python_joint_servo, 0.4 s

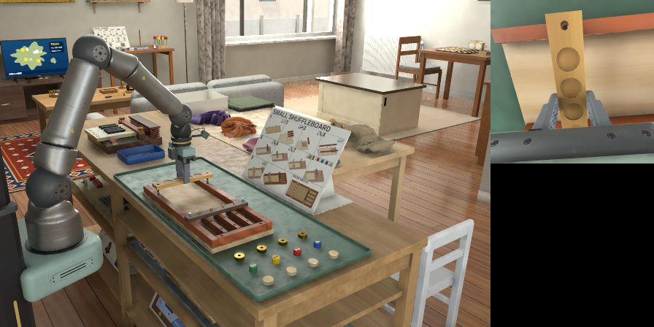R joints -6 23 -11 111 6 47 8, 504 -30 90, 0 0 -100, -29 -96 0, 39. Torso joints 407. Base. Camera -558 -1156 693, 73 59 -34, 63 -78 0
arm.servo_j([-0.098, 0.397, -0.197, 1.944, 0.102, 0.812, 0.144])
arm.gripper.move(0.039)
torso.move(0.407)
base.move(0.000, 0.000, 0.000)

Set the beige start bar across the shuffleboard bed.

arm.servo_j([-0.095, 0.413, -0.193, 1.953, 0.108, 0.786, 0.140])
arm.gripper.move(0.029)
